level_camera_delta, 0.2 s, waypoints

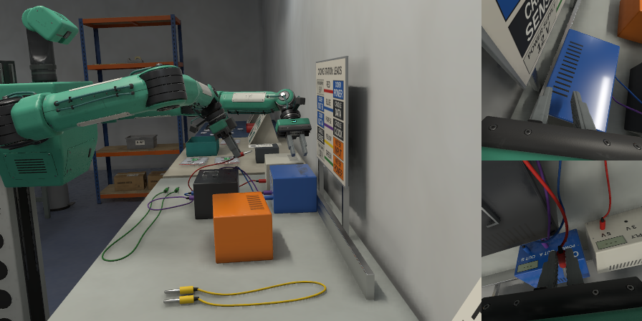R -22 249 1476, 47 88 -6, 16 -2 99, 13. L 182 254 1479, 11 76 -64, -99 0 -17, 30. Base. Camera 1210, -1 18 98, 100 4 0

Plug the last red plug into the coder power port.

R530537497498484498487 L500500499500500500500 B500500500
